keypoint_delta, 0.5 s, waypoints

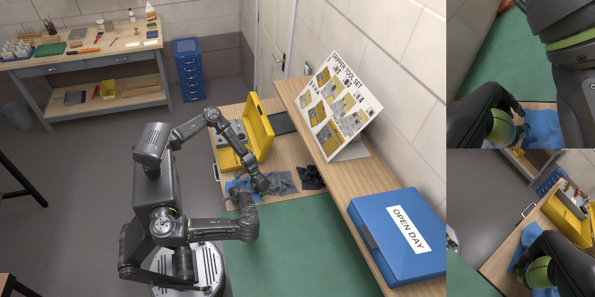R -14 1382 888, 2 100 -5, -36 5 93, 0, tips 14 39 125, 17 48 125, 7 45 63, -10 43 56, -22 42 51. L 121 1352 914, -3 100 4, -71 -5 70, 3, tips 15 -33 124, 16 -60 125, 6 -43 75, -10 -40 66, -21 -39 59. Base. Camera 1397, -4 73 68, 100 6 0

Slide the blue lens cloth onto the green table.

R500500500t502513496i501492497m500500500r500500500l501499500 L505520497500500499500500499t500500500i500500500m500500500r500500500l500500500 B500500500
